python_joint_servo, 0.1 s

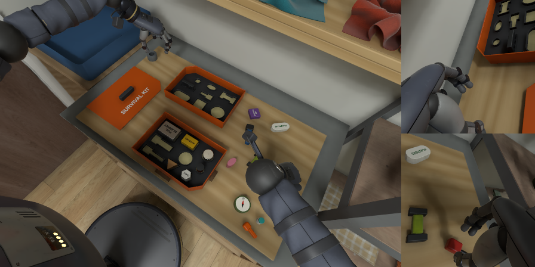R joints 86 62 -103 118 43 -82 103, 512 -322 60, 0 0 -100, 78 -63 0, 33, tips 14 15 124, 21 63 126, 4 63 125, -10 40 66, -21 39 59. L joints 78 37 -74 51 101 -62 -44, 704 272 99, 0 0 -100, -65 76 0, 56, tips 15 -11 124, 24 -82 125, 7 -82 125, -10 -40 66, -22 -40 59. Torso joints 648. Base. Camera 254 -207 642, 40 22 -89, 56 -83 4
right.servo_j([1.500, 1.090, -1.798, 2.056, 0.753, -1.437, 1.795])
right.gripper.move(0.033)
right.move_thumb(0.014, 0.015, 0.124)
right.move_index(0.021, 0.063, 0.126)
right.move_middle(0.004, 0.063, 0.125)
right.move_ring(-0.010, 0.040, 0.066)
right.move_little(-0.021, 0.039, 0.059)
left.servo_j([1.358, 0.647, -1.289, 0.887, 1.771, -1.077, -0.762])
left.gripper.move(0.056)
left.move_thumb(0.015, -0.011, 0.124)
left.move_index(0.024, -0.082, 0.125)
left.move_middle(0.007, -0.082, 0.125)
left.move_ring(-0.010, -0.040, 0.066)
left.move_little(-0.022, -0.040, 0.059)
torso.move(0.648)
base.move(0.000, 0.000, 0.000)

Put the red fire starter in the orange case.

right.servo_j([1.477, 1.084, -1.810, 2.040, 0.731, -1.401, 1.773])
right.gripper.move(0.031)
right.move_index(0.021, 0.060, 0.126)
right.move_middle(0.004, 0.061, 0.125)
right.move_ring(-0.010, 0.040, 0.065)
right.move_little(-0.021, 0.040, 0.059)
left.servo_j([1.358, 0.647, -1.289, 0.886, 1.771, -1.077, -0.762])
left.move_little(-0.021, -0.040, 0.059)
